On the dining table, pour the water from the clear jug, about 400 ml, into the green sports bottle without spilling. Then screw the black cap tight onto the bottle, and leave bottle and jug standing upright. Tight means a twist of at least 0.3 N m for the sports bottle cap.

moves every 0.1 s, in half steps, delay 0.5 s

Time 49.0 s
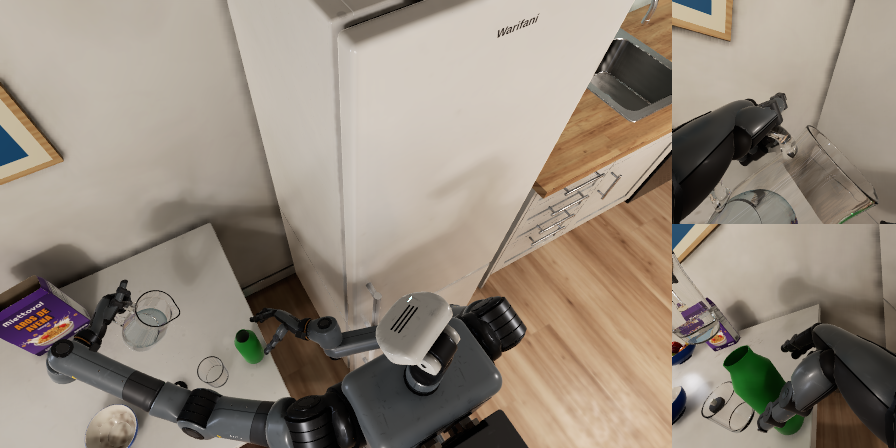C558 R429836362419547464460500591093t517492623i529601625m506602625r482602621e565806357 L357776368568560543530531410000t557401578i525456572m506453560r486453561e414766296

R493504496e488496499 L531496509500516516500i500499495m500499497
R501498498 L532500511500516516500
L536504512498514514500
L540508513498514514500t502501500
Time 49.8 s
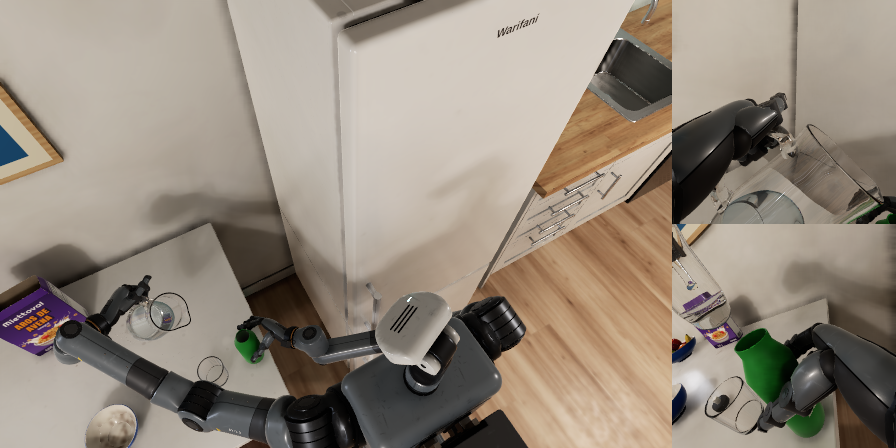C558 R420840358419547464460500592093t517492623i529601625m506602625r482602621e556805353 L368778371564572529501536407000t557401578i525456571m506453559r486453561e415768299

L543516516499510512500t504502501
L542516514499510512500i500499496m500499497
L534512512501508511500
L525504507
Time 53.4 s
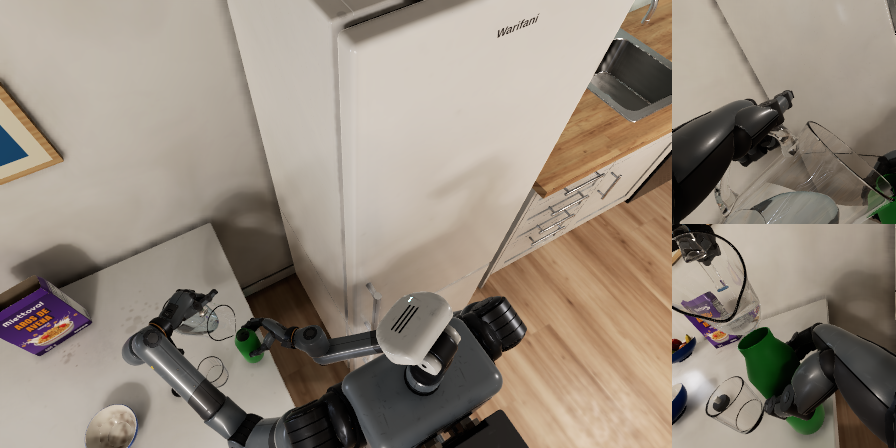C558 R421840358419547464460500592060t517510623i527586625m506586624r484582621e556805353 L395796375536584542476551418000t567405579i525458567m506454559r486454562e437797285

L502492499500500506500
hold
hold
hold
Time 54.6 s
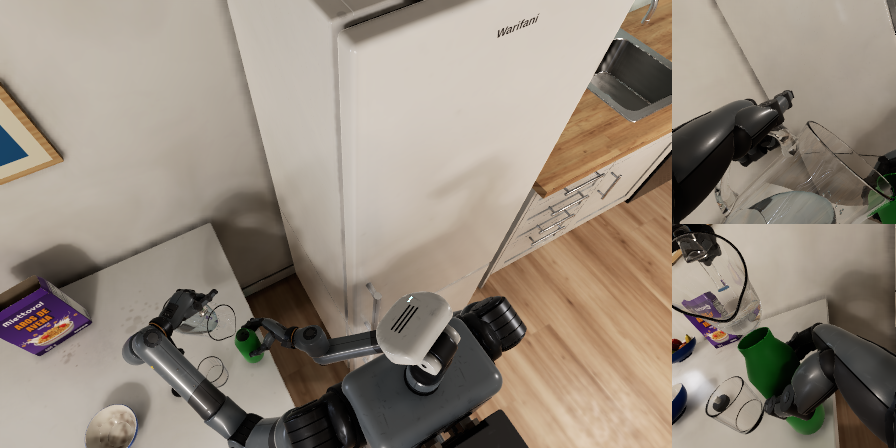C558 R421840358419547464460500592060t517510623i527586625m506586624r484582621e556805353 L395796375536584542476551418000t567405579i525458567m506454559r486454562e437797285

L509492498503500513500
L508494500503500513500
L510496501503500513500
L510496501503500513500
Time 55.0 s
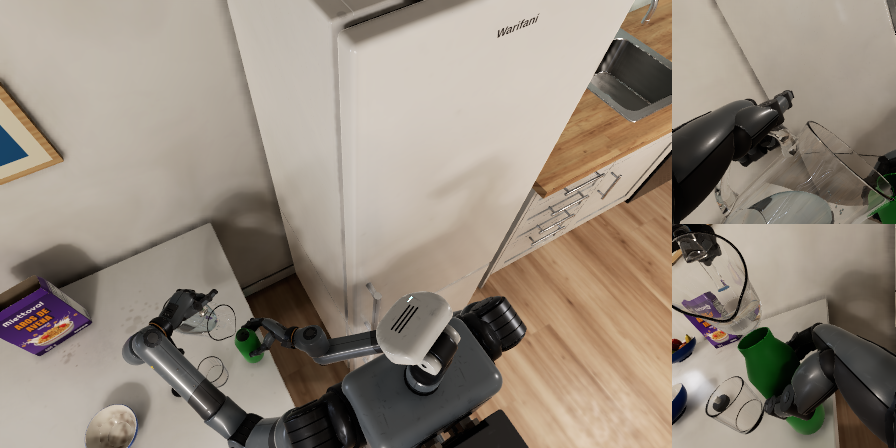C558 R421840358419547464460500592060t517510623i527586625m506586624r484582621e556805353 L395796375535584542476551418000t567405579i525458567m506454559r486454562e437797285

L510496501503500513500
L508494500503500513500
L509492498503500511500
L509492498503500511500
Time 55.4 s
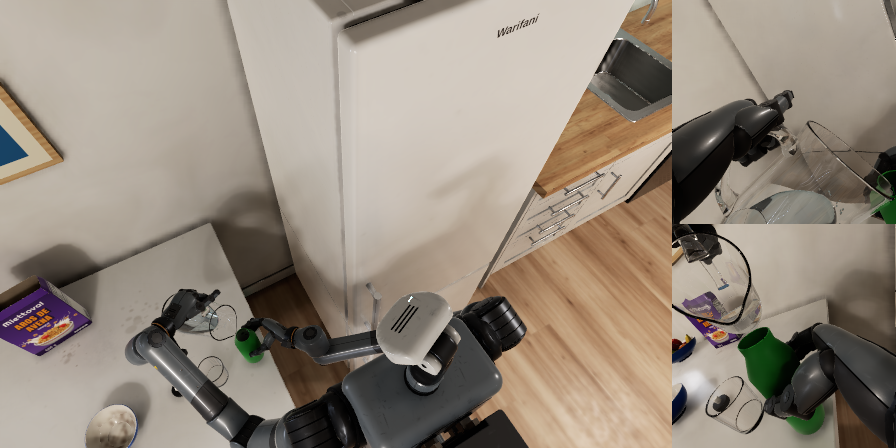C558 R421840358419547464460500592060t517510624i527586625m506586624r484582621e556805353 L396796376531585543473551419000t567405579i525457566m506454559r486454562e439798284

L507492498501500511500
hold
hold
hold
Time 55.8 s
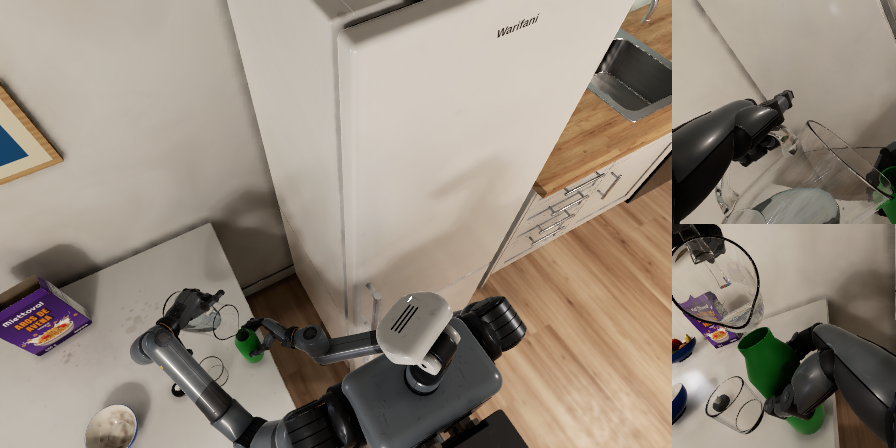C558 R421840358419547464460500592060t517510624i527586625m506586624r484582621e556805353 L398797376526585545470552420000t567405579i525457566m506454559r486454562e441799283

hold
hold
hold
hold
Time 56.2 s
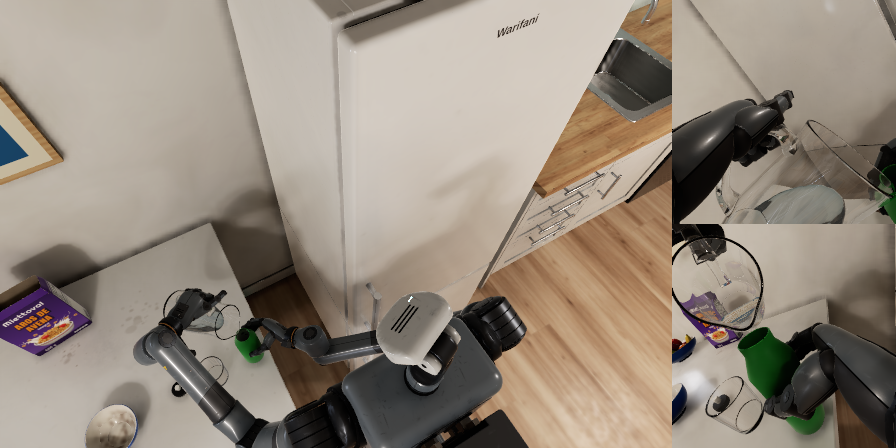C558 R421840358419547464460500592060t517510624i527586625m506586624r484582621e557805353 L399798377524585547469552421000t567405579i525457566m506454559r486454562e441800283

hold
hold
hold
hold
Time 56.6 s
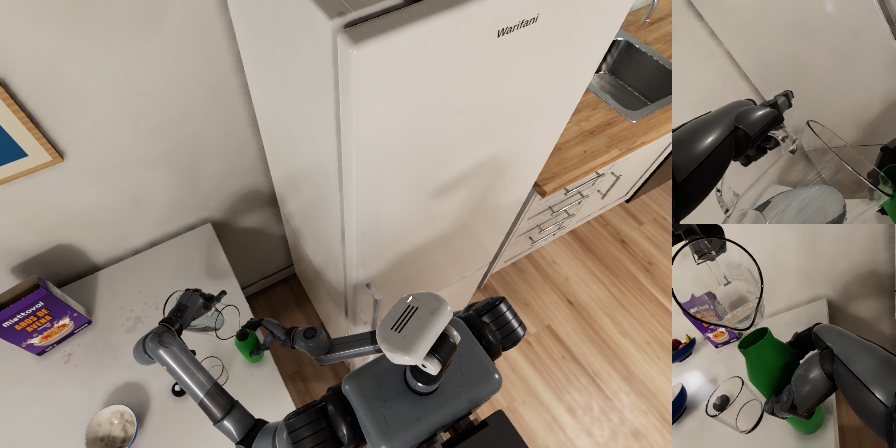C558 R421840358419547464460500592060t517510624i527586625m506586624r484582621e557805353 L399798377524585546469552421000t567405579i525457566m506454559r486454562e441800283

hold
hold
L503490497
Rt504532494r500496500 L504490495500500508500
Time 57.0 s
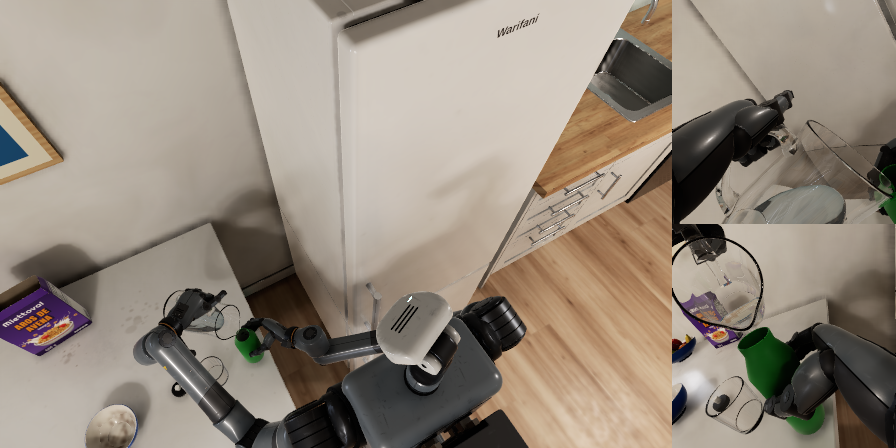C558 R421840358419547464460500592060t517510624i527586625m506586624r484582621e557805353 L399798377524585546469552421000t567405579i525457566m506454559r486454562e441800283

L504490495502500509500
L505490495502500509500
L505488497502500509500
L505488497501500511500
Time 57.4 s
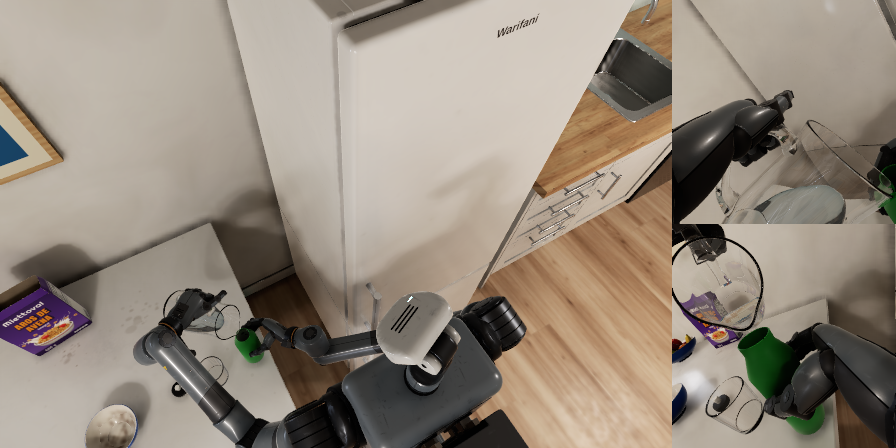C558 R421840358419547464460500592060t517510624i527586625m506586624r484582621e557805353 L399798377524585546469552421000t567405579i525457566m506454559r486454562e441800283

L505488497
L505488495500500508500
L504488495502500509500
L503488497502500509500
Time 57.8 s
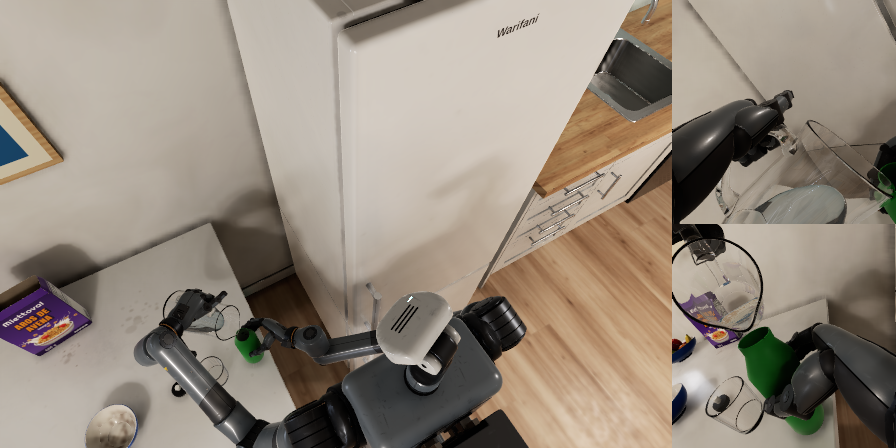C558 R421840358419547464460500592060t518510624i527586625m506586624r484582621e557805353 L399798376522585547468552421000t567405579i525457566m506454559r486454562e442800282

L503488497500500508500
L505488497500500508500
L505488495502500509500
L505488495501500511500
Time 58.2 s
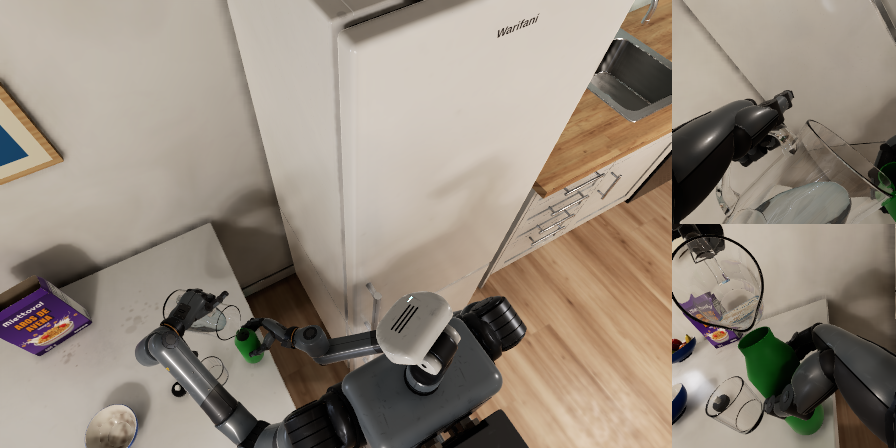C558 R421840358419547464460500592060t518510624i527586625m506586624r484582621e557805353 L399797376520585548467552421000t567405579i525457566m506454559r486454562e443801281

hold
L505488495500500508500
L505488495502500509500
L505488497502500509500
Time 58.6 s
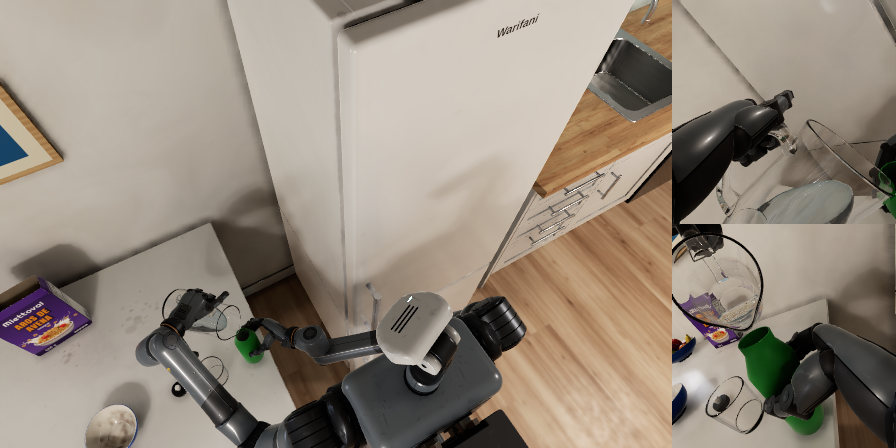C558 R421840358419547464460500592060t518510624i527586625m506586624r484582621e557805353 L400796376518585549465552422000t567405579i525457566m506454559r486454562e443801281

L505488497502500509500
Rt502532494i499482498r500496500 L505488495
L504488495499500510500
L505488495501500511500
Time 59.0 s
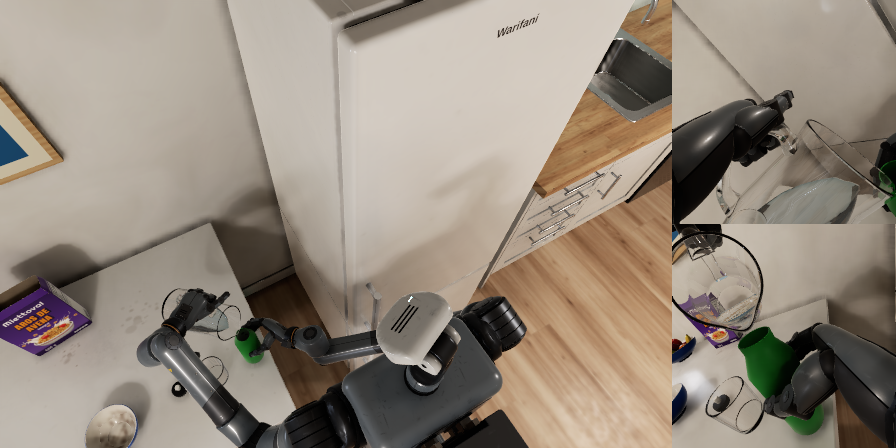C558 R421840358419547464460500592060t518510624i527586625m506586624r484582621e557805353 L400796376516585549464552422000t567405579i525457566m506454559r486454562e443801280

hold
L505490497500500508500
L505488497500500508500
L505488495502500509500
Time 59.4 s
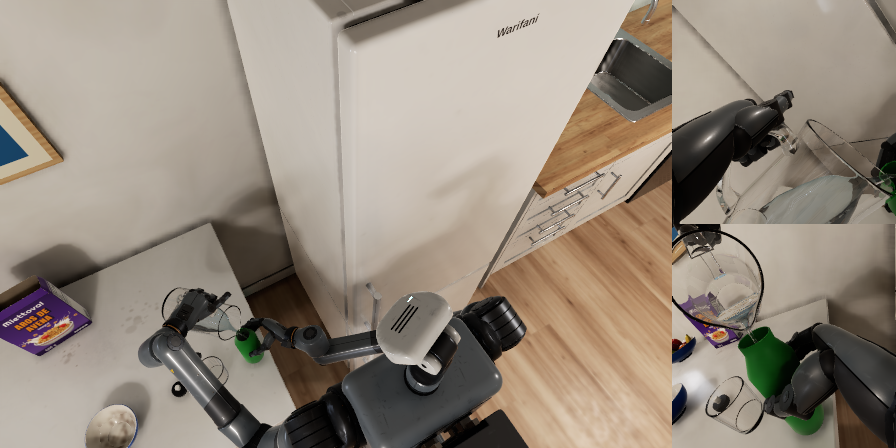C558 R421840358419547464460500592060t518510624i527586625m506586624r484582621e557805353 L401795376515585551463552423000t567405579i525457566m506454559r486454562e444801280

L504488495502500509500
L505488495502500509500
L505488497502500509500
L505490497500500508500
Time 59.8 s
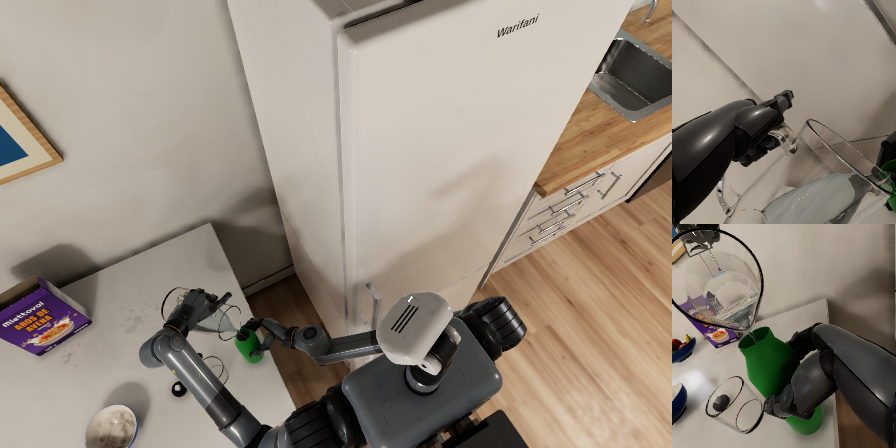C558 R421840358419547464460500592060t518510624i527586624m506586624r484582621e556805353 L401795375512585551462552423000t567405579i525457566m506454559r486454562e444802279

L503490497500500508500
L503490497i500500497
hold
hold
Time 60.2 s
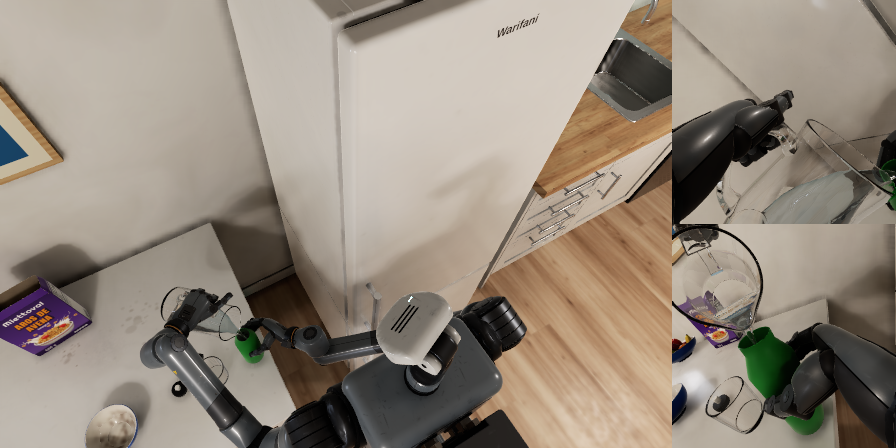C558 R421840358419547465460500592060t517510624i527586624m506586624r484582621e557805353 L402794375511585552461552424000t567405579i525457566m506454559r486454562e445802279

hold
Li500499497
hold
Rt501532494i499482498
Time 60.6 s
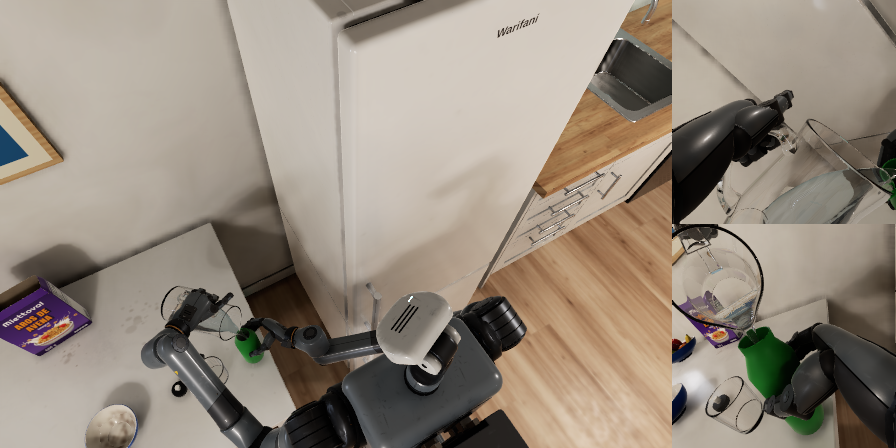C558 R421840358419547464460500592060t517510624i527586624m506586624r484582621e557805353 L402794375510585552460552424000t567405579i525458566m506454559r486454563e445802278

hold
hold
hold
hold
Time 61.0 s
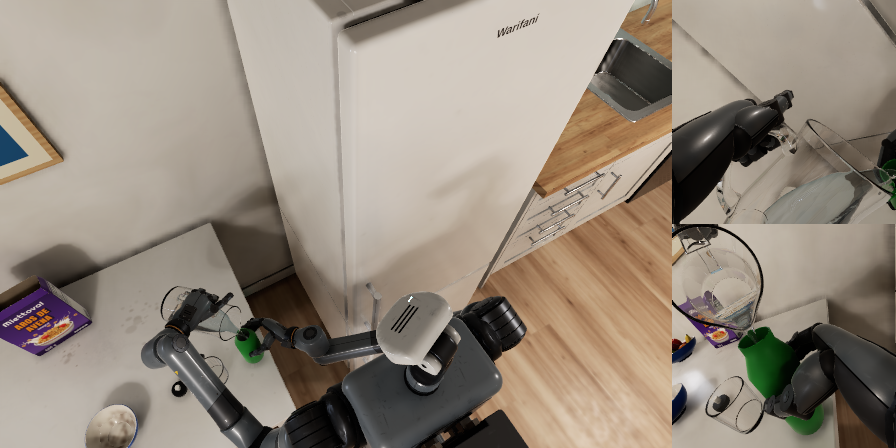C558 R421840358419547465460500592060t517510624i527586624m506586624r484582621e556805353 L402794375510585552460552424000t567405579i525458566m506454559r486454563e445802278

hold
hold
hold
hold
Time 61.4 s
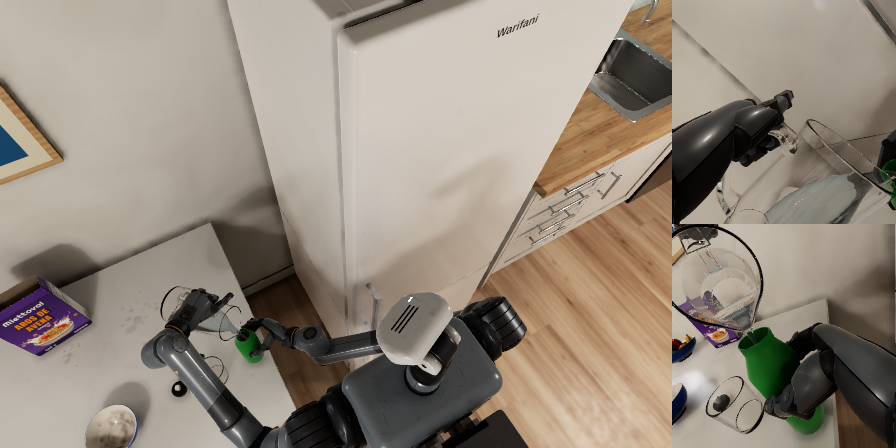C558 R421840358419547464460500592060t517510624i527586624m506586624r484582621e556805353 L402794375510585552460552424000t567405579i525458566m506454559r486454563e445802278

L503492497500500506500
L503492497500500508500
L503492497502500509500
L505492495502500509500
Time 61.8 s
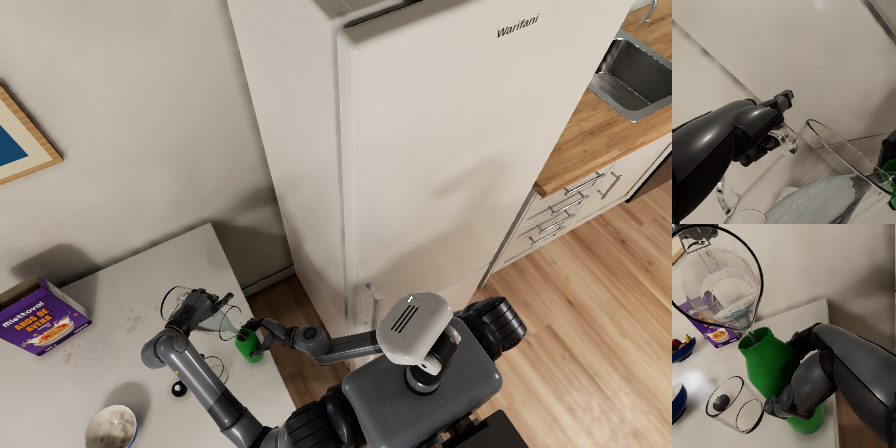C558 R421840358419547464460500592060t517510624i527586624m506586624r484582621e556805353 L402794375510585552460552424000t567405579i525458566m506454559r486454562e445802278

L505492495502500509500
L505490497500500508500
L505490497500500508500
L505490495501500511500
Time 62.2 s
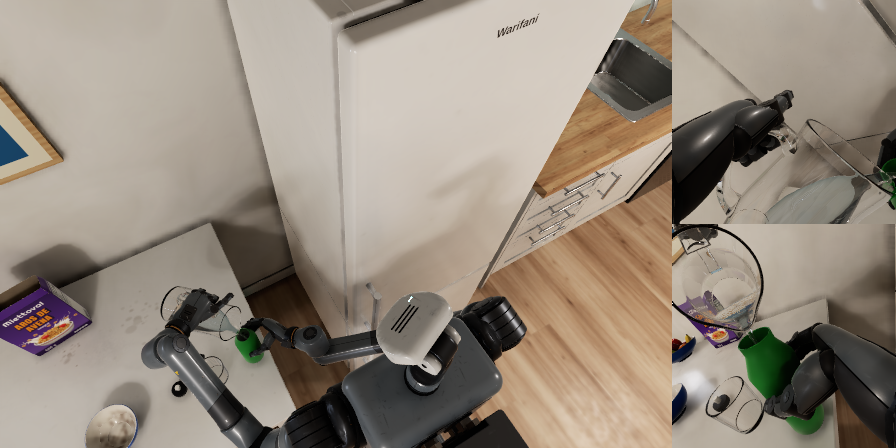C558 R421840358419547464460500592060t517510624i527586624m506586624r484582621e556805353 L402794375509585553460551424000t567405579i525458566m506454559r486454562e445802278

L505490495
L505490495502500509500
L505490497
L505490497500500508500
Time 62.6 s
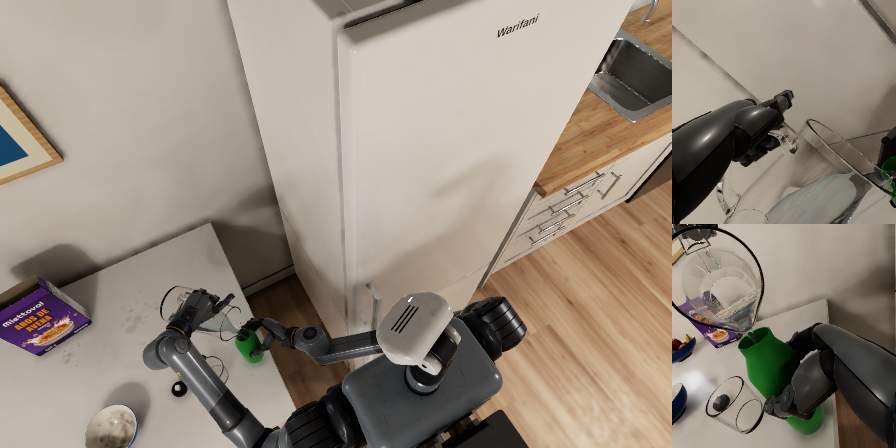C558 R421840358419547464460500592060t517510624i527586624m506586624r484582621e556805353 L402794375507584554459551425000t567405579i525458566m506454559r486454563e446803278

L505488497502500509500
L505488495502500509500
L505490495502500509500
L505490497500500508500
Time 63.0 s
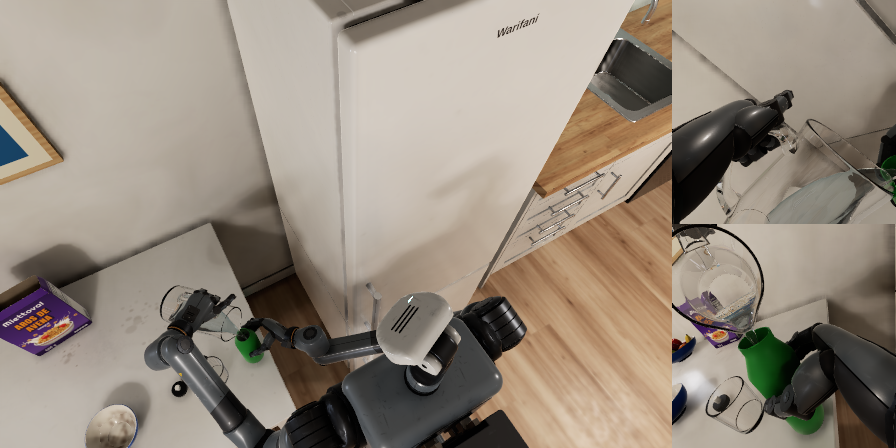C558 R421840358419547464460500592060t517510624i527586624m506586624r484582621e556805353 L403794374504584555457551425000t567405579i525458566m506454559r486454563e447803277

L505490497500500508500
L505490497501500511500
L505492495
L505492495500500508500
